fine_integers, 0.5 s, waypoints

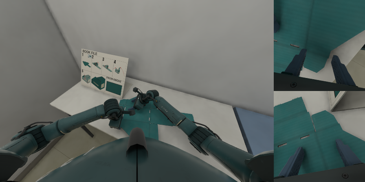R 507 41 18, 18 64 -75, 96 -27 0, 70. L 362 104 38, 13 -2 -99, -98 15 -13, 56. Base. Head 0 46. Camera 106 0 578, 70 0 -71, 0 -100 0
50713,4100,1802,-20690,-15631,-7903,7000,36151,10405,3850,-19915,23091,-1563,5563,0,0,0,15,7982

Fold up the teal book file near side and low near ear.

50322,3691,-795,-21136,-15790,-7463,7000,37151,10407,2850,-19222,22243,-3270,5563,25,2,9,49,7984
